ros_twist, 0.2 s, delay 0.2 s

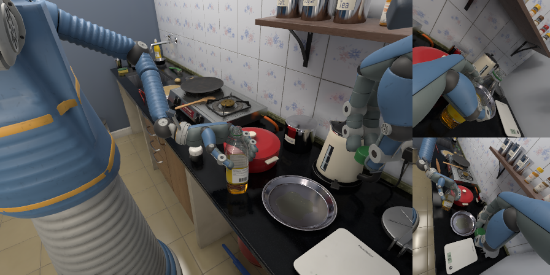R 544 -650 422, 0 0 -100, 64 77 0, 25, tips 26 46 198, 42 96 199, 11 99 199, -19 69 90. L 550 -285 165, 13 -95 -29, -99 -14 0, 87, tips 26 -18 198, 37 -131 199, 7 -131 199, -22 -132 194. Camera 163 -796 672, 38 74 -55, 87 -49 -7

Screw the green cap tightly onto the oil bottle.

right_twist: {linear: {x: 0.004, y: 0.116, z: -0.031}, angular: {x: 0.01, y: 0.00, z: 0.12}}
right_gripper: {position: 0.011}
right_thumb: {thumb_x: 0.000, thumb_y: 0.000, thumb_z: 0.000}
right_index: {index_x: 0.000, index_y: 0.000, index_z: 0.000}
right_middle: {middle_x: 0.000, middle_y: 0.000, middle_z: 0.000}
right_ring: {ring_x: 0.000, ring_y: 0.000, ring_z: 0.000}
left_twist: {linear: {x: -0.002, y: -0.045, z: -0.009}, angular: {x: -0.26, y: -0.03, z: 0.00}}
left_gripper: {position: 0.087}
left_thumb: {thumb_x: 0.000, thumb_y: 0.000, thumb_z: 0.000}
left_index: {index_x: 0.000, index_y: 0.000, index_z: 0.000}
left_middle: {middle_x: 0.000, middle_y: 0.000, middle_z: 0.000}
left_ring: {ring_x: 0.000, ring_y: 0.000, ring_z: 0.000}
